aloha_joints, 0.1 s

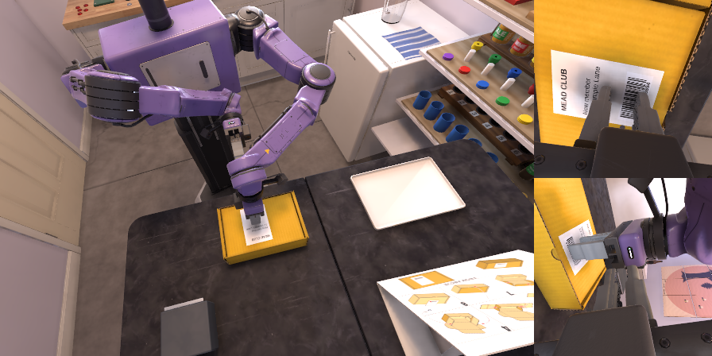R joints 114 -14 62 116 -70 -147 113, 417 41 190, 95 -23 -21, 20 -5 98, 11. L joints 79 20 95 85 -70 -103 -7, 531 16 87, 7 -7 -100, -97 23 -8, 28. Torso joints 839. Base. Camera 819 -32 760, -49 17 -85, 44 89 -7
[1.385, 0.354, 1.662, 1.489, -1.218, -1.800, -0.119, 0.30, 1.997, -0.243, 1.076, 2.026, -1.229, -2.571, 1.969, 0.12, 0.839, 0.000, 0.000, 0.000]

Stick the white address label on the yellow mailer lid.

[1.434, 0.366, 1.666, 1.511, -1.159, -1.828, -0.096, 0.30, 2.001, -0.246, 1.078, 2.026, -1.224, -2.572, 1.970, 0.54, 0.839, 0.000, 0.000, 0.000]
